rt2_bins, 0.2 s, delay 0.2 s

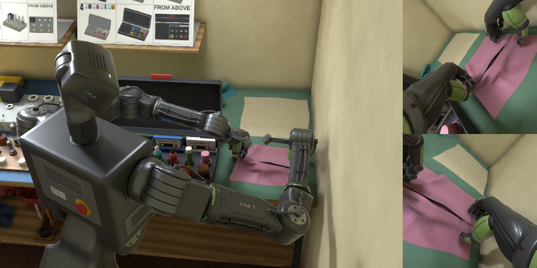R 587 -299 846, 0 0 -100, 93 37 0, 59, tips 15 10 124, 21 84 125, 4 84 125, -12 84 122, -27 86 110. L 517 -135 859, 2 -1 -100, -100 7 -2, 0, tips 17 -44 122, 21 -57 125, 4 -56 125, -13 -52 121, -28 -54 109. Base. Camera -541 -741 1953, 63 45 -63, 56 -83 -4

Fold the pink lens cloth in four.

0 128 128 127 128 128 128 97 128 128 128 128 128 128 128 128 128 128 128 128 128 128 128 128 128 128 128 128 128 255 128 128 128 128 128 128 128 128 128 128 128 128 128 128 128 128 128 128
